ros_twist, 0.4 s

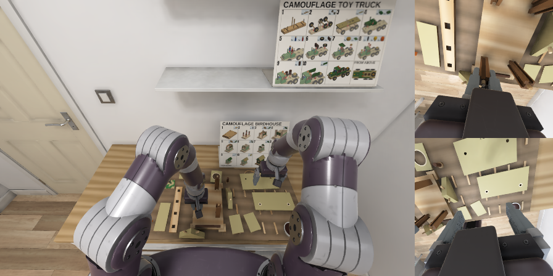R 421 -259 220, 0 0 -100, 0 -100 0, 94. L 343 52 134, 0 0 -100, 1 -100 0, 21. Base. Camera 25 0 863, 73 1 -69, 2 -100 0

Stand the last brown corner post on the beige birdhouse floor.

right_twist: {linear: {x: -0.022, y: 0.020, z: -0.023}, angular: {x: -0.02, y: 0.01, z: 0.02}}
right_gripper: {position: 0.069}
left_twist: {linear: {x: 0.000, y: -0.002, z: -0.005}, angular: {x: 0.00, y: 0.00, z: 0.00}}
left_gripper: {position: 0.000}
cmd_vel: {linear: {x: 0.000, y: 0.000}, angular: {z: 0.000}}
